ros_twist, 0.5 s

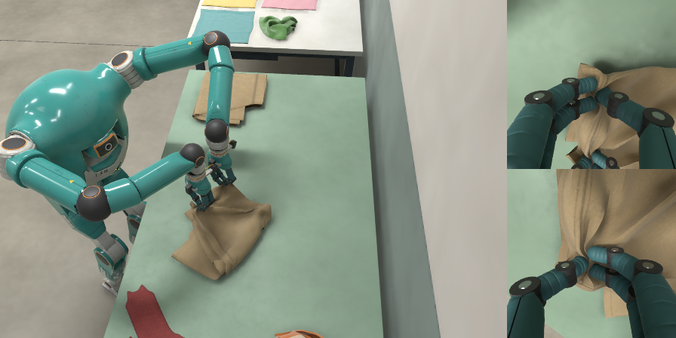R 496 43 874, 0 0 -100, 100 -10 0, 0, tips 0 -12 142, 12 4 143, -12 4 146. L 496 160 874, -1 0 -100, 100 -9 -1, 0, tips 0 13 143, 12 -2 144, -12 0 142. Base. Camera 1157 -623 2099, -37 54 -75, 84 54 -3

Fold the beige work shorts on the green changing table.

right_twist: {linear: {x: -0.030, y: 0.000, z: -0.045}, angular: {x: 0.00, y: 0.00, z: 0.00}}
right_gripper: {position: 0.000}
right_thumb: {thumb_x: 0.000, thumb_y: 0.000, thumb_z: 0.000}
right_index: {index_x: 0.000, index_y: 0.000, index_z: 0.000}
right_middle: {middle_x: 0.000, middle_y: 0.000, middle_z: 0.000}
left_twist: {linear: {x: -0.029, y: 0.000, z: -0.054}, angular: {x: 0.00, y: 0.00, z: 0.00}}
left_gripper: {position: 0.000}
left_thumb: {thumb_x: 0.000, thumb_y: 0.000, thumb_z: 0.000}
left_index: {index_x: 0.000, index_y: 0.000, index_z: 0.000}
left_middle: {middle_x: 0.000, middle_y: 0.000, middle_z: 0.000}
cmd_vel: {linear: {x: 0.000, y: 0.000}, angular: {z: 0.000}}
